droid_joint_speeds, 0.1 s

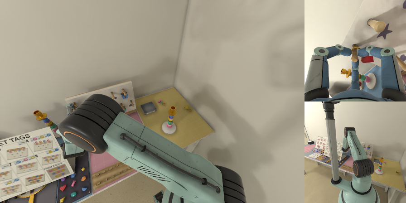R joints -47 51 94 50 -71 153, 604 398 1065, 100 0 0, 0 -1 -100, 16, tips 0 -18 132, 13 8 131, -13 8 131. Torso joints 310. Base. Head -25 47. Camera 42 176 1562, 62 -29 -73, -42 -91 0

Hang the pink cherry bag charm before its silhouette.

[0.01, 0.01, -0.03, -0.01, 0.02, -0.01, 0.88, 0.000, 0.000, 0.000, 0.000, 0.000, 0.000, -0.014, 0.002, 0.003, 0.000, 0.000, 0.000, 0.00, 0.00, 0.00]
